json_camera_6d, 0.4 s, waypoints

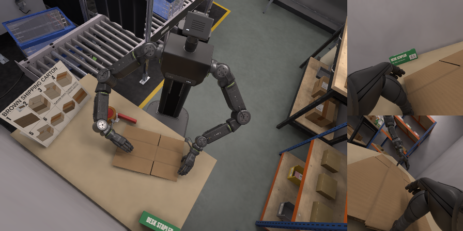R -295 185 1174, 15 61 77, 88 28 -39, 81, tips 12 -18 100, 18 89 104, 3 89 105, -10 90 102, -23 87 86. L 39 313 1180, -63 58 52, 9 -61 79, 81, tips -1 5 101, 17 -88 105, 3 -90 105, -11 -90 102, -24 -88 86. Base. Camera 1972, 18 -47 -87
{"right": {"position": [-0.295, 0.185, 1.174], "rotation": [0.453, -0.740, 0.498, 0.879, 0.276, -0.389], "gripper": 0.081, "thumb": [0.012, -0.018, 0.100], "index": [0.018, 0.089, 0.104], "middle": [0.003, 0.089, 0.105], "ring": [-0.010, 0.090, 0.102], "little": [-0.023, 0.087, 0.086]}, "left": {"position": [0.039, 0.313, 1.180], "rotation": [-0.774, -0.543, -0.326, 0.095, -0.608, 0.788], "gripper": 0.081, "thumb": [-0.001, 0.005, 0.101], "index": [0.017, -0.088, 0.105], "middle": [0.003, -0.090, 0.105], "ring": [-0.011, -0.090, 0.102], "little": [-0.024, -0.088, 0.086]}, "base": [0.000, 0.000, 0.000]}

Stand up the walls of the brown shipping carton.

{"right": {"position": [-0.284, 0.182, 1.163], "rotation": [0.455, -0.741, 0.494, 0.876, 0.272, -0.399], "gripper": 0.079, "thumb": [0.017, 0.010, 0.108], "index": [0.018, 0.089, 0.104], "middle": [0.003, 0.090, 0.105], "ring": [-0.010, 0.090, 0.102], "little": [-0.024, 0.088, 0.086]}, "left": {"position": [0.034, 0.314, 1.182], "rotation": [-0.769, -0.544, -0.336, 0.082, -0.605, 0.792], "gripper": 0.080, "thumb": [0.009, 0.006, 0.103], "index": [0.017, -0.089, 0.104], "middle": [0.003, -0.089, 0.105], "ring": [-0.011, -0.090, 0.102], "little": [-0.024, -0.088, 0.086]}, "base": [0.000, 0.000, 0.000]}
